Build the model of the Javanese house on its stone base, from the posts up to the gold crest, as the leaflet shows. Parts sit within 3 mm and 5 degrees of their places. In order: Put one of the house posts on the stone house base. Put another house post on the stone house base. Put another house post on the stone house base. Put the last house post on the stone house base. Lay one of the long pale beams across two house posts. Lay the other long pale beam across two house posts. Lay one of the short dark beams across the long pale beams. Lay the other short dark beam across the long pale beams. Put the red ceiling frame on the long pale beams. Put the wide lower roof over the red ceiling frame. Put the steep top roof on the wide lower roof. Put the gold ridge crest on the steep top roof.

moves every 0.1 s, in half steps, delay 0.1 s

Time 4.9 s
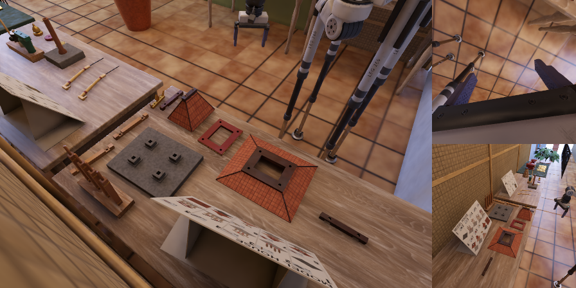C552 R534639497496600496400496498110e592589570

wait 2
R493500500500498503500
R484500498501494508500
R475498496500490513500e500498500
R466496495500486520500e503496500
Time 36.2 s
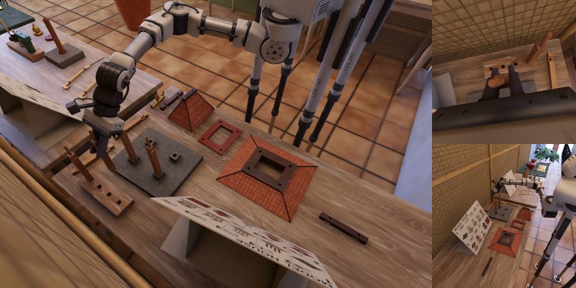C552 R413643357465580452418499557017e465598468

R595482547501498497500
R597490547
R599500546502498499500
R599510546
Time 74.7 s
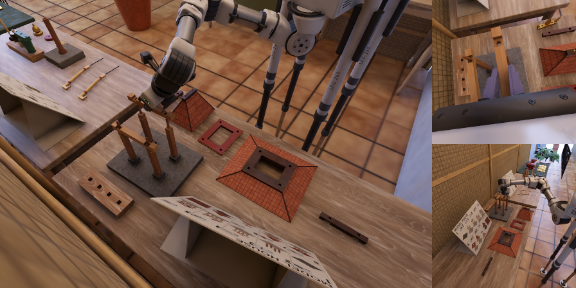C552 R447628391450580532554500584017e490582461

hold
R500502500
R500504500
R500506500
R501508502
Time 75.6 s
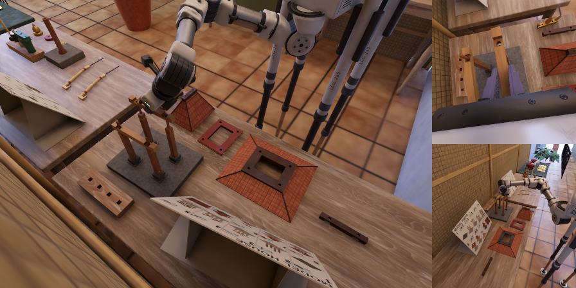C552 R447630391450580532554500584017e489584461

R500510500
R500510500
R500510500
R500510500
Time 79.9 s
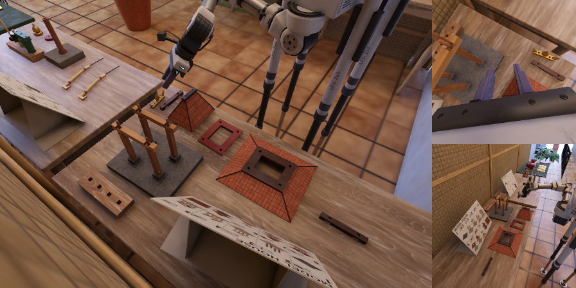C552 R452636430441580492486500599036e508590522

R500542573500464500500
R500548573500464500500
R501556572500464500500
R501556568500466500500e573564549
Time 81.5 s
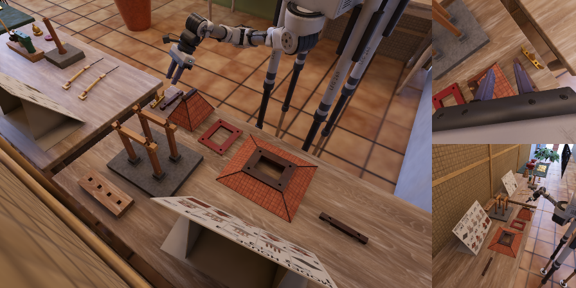C552 R452653456451581468445500584036e531651535

R501554559500472500500e563546506
R501568572500464500500e571538513
R499572569500464500500e560534505
R495572553502470499500e540538489
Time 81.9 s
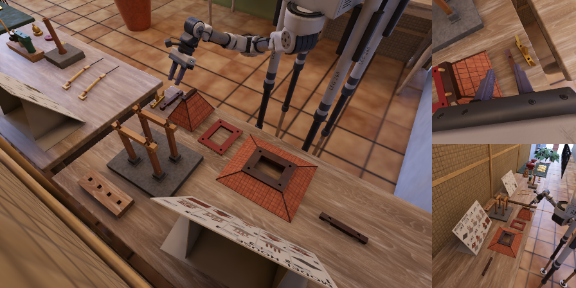C552 R452665468458581458429499570036e542662534

R492570534502476499500e520542475
R490554515500486500500e507534476
R491532500500494500500
R495514496
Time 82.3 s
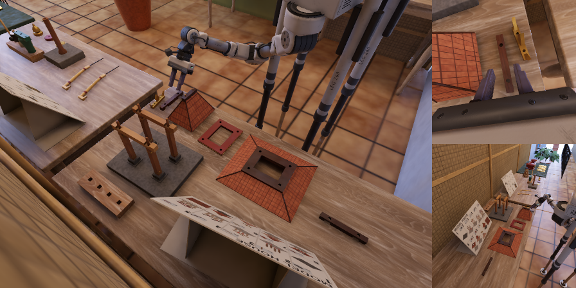C552 R451679475465581453419500559036e548670530

hold
hold
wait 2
R498506497
R494516494502500499500
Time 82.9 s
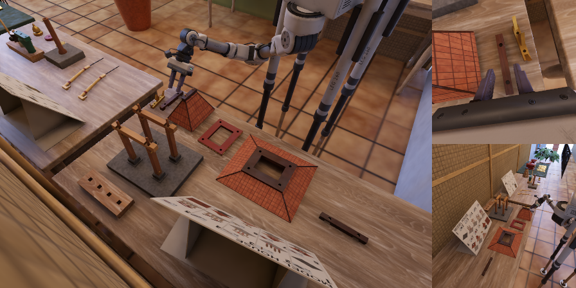C552 R450680474466581453419500558036e547671529

R490530487
R489538483503502501500
R488538482
R489532483
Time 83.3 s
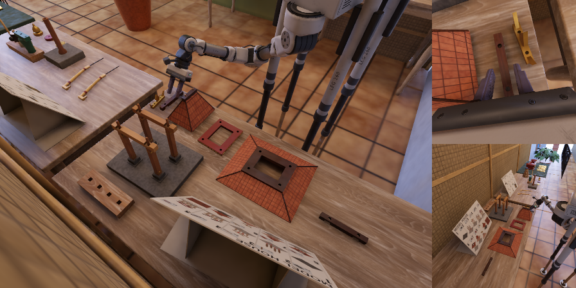C552 R448686471465582454419499559036e547673528

R490526485
R492516490
R497508495
hold
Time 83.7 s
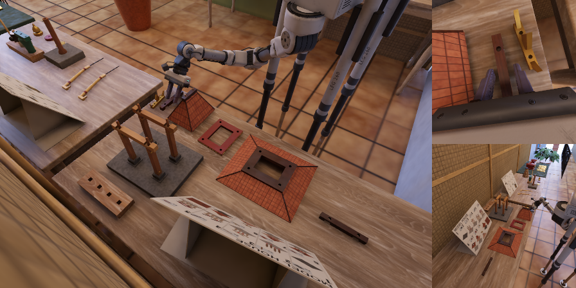C552 R446691469465582454419499559036e546674525

hold
R500500500500500500464
hold
hold
hold
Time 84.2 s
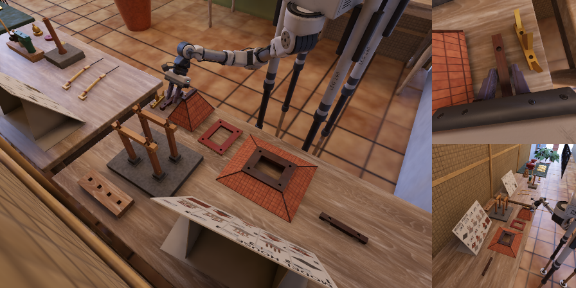C552 R446691468465582454419499559022e546675525

hold
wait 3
R500486500
R500470500
R499452494
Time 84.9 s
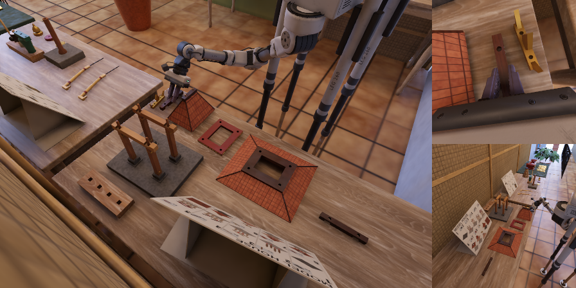C552 R446690468465582454419499559017e546674525

R497434483
R493420467
R491412450500498500500
R488412441
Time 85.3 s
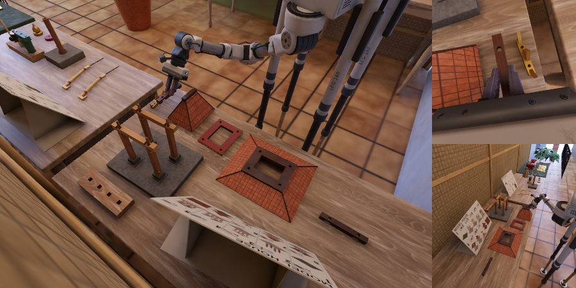C552 R446677465465582454419499559017e539667528

R487412439
R487412439
R487414439500498500500
R486414437
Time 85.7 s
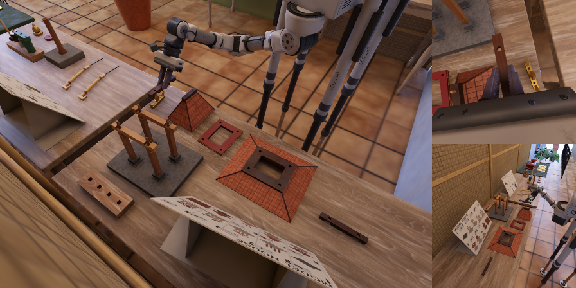C552 R443659453466582454419499558017e523655527

R486414434
R484420431498498501500
R484426426e441448451
R482434418e441446443
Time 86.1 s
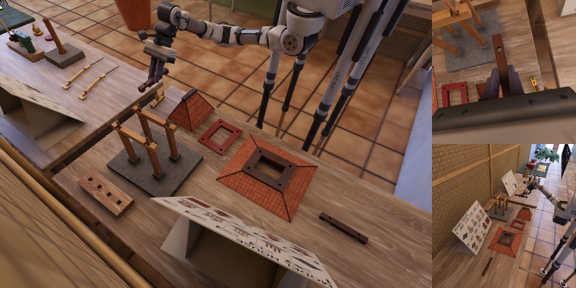C552 R439638437467582454418499557017e508641520

R480442410e444442440
R479456404498498501500e449450432
R479470400e456458429
R478484398e461470421
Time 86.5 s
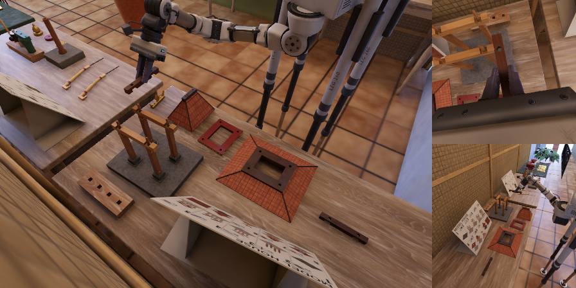C552 R435626417467582453417499556017e496629507

R478496398501498502500e466478418
R480508402e474480428
R481514417e481488437
R487518448498500501500
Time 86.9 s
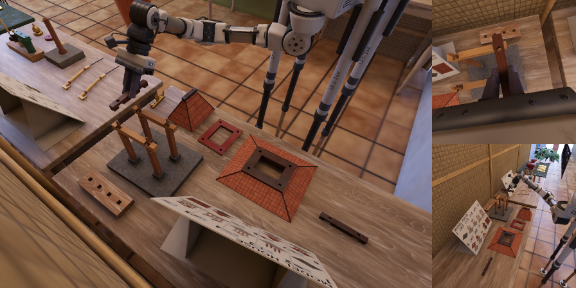C552 R430624395468582453416499555017e488622490

R495520478
R499516494
R499508498
R499504498
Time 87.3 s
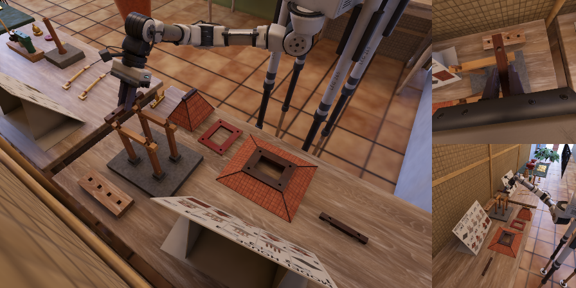C552 R428628388468582452416499555017e487623484

hold
hold
hold
R501502502
R502506503
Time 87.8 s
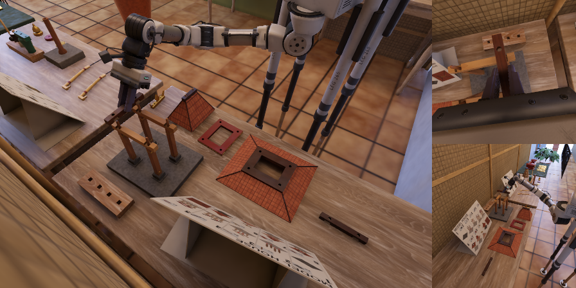C552 R428628387468582452416499555017e487623484

R502508503
R501506502
R501506502
R501510502
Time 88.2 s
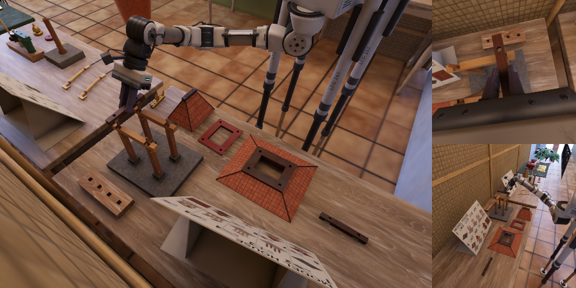C552 R428629388468582452416499555017e487625485

R500510500
R500510500
R500510500
R500510500
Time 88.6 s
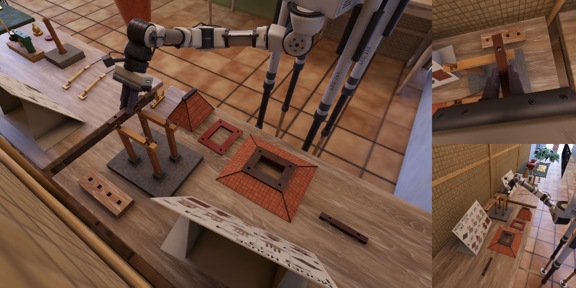C552 R428632388467582452416499555017e488626486

R502510499
R502510499
R500510500
R500510500
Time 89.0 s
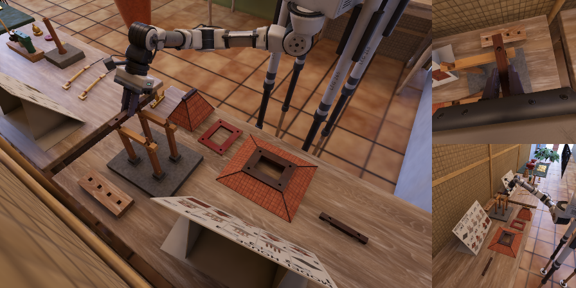C552 R429634388468582452416499555017e488627486

R500510500
R500510500
R500510500
R500510500
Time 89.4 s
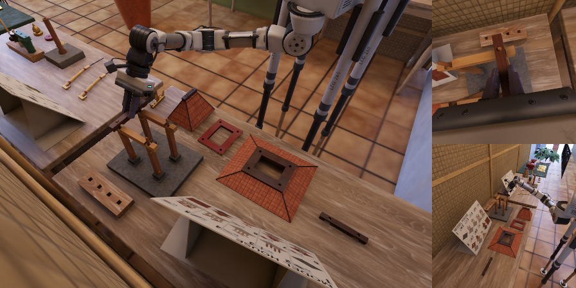C552 R429636388468582452416499555017e488628486

R500510500
R501510502
R501508502
hold
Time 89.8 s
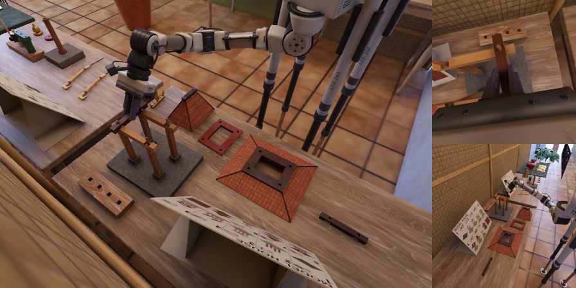C552 R429639388468582452417499555017e488630487

hold
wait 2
R499498498497502499500
hold
R499500498
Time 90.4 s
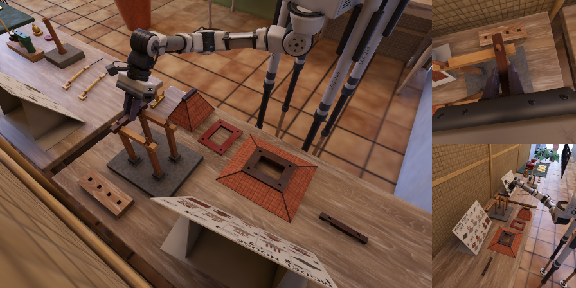C552 R428639388467581452417500555017e489630487

hold
R500500500499500498500
R500500500
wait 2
R500502500501500502500
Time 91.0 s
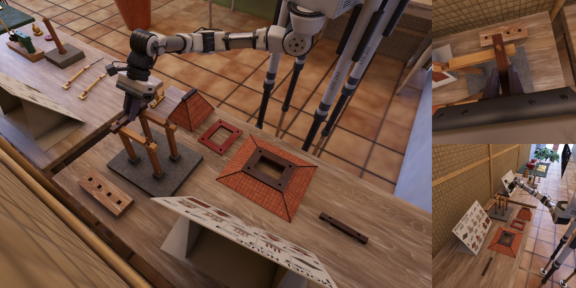C552 R428639388468581451417501556017e489631487

hold
hold
hold
R500500500501500502500
R500500500504500503500
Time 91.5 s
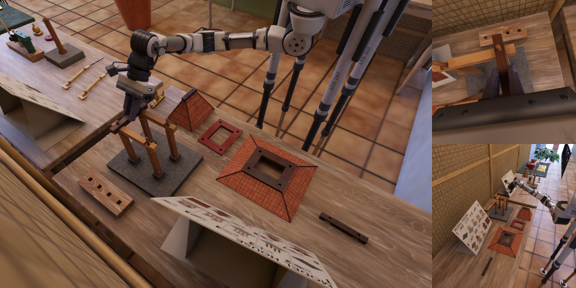C552 R428639388467581452417500556017e489631487

hold
hold
R498504501500498500500
hold
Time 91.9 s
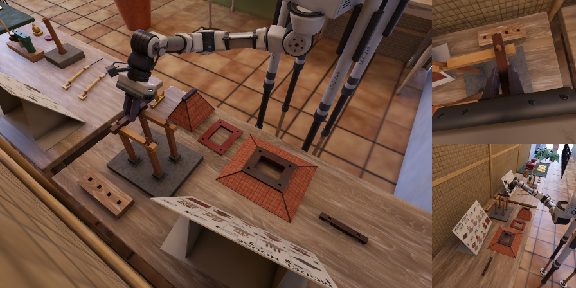C552 R428639388467582453417498556017e488630487

R501504502
R500506500
R500508500
R500512500
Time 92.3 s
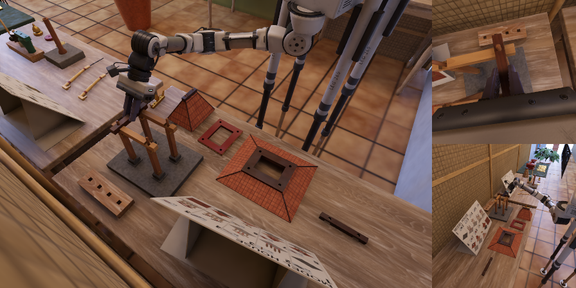C552 R428639388467581452416498555017e489631487

R500500500
R499492498500500500500
hold
hold
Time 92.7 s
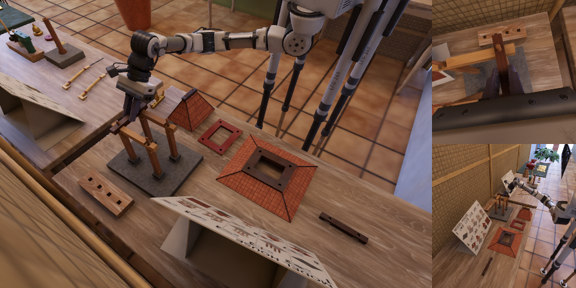C552 R428639388467581452416498555017e489630487

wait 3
R500498500
hold
R500498500
R500498500
hold
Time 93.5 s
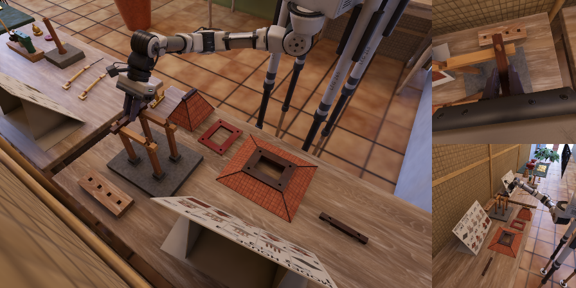C552 R428639388467581452417498555017e489630487

R500502500
R500504500
R500504500
R500504500
R500506500
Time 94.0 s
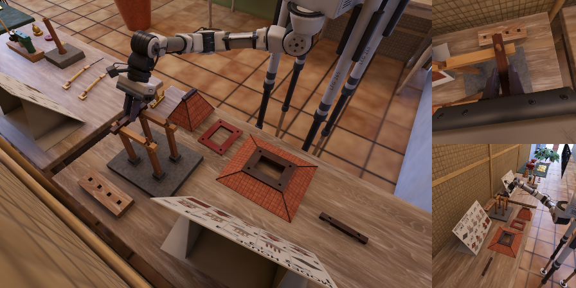C552 R428640388467581452417498555017e489630487

R500506500
R500506500499502498500
R500506500
R500506500
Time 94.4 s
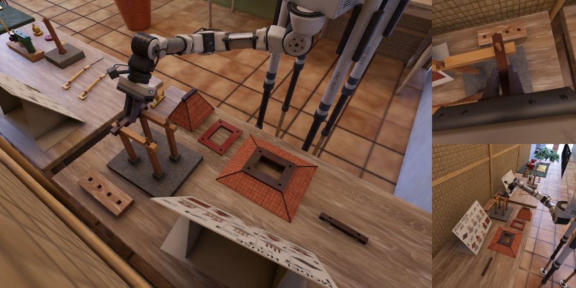C552 R428641388467581452417499555017e489631487

hold
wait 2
R500502500500500500519
hold
hold
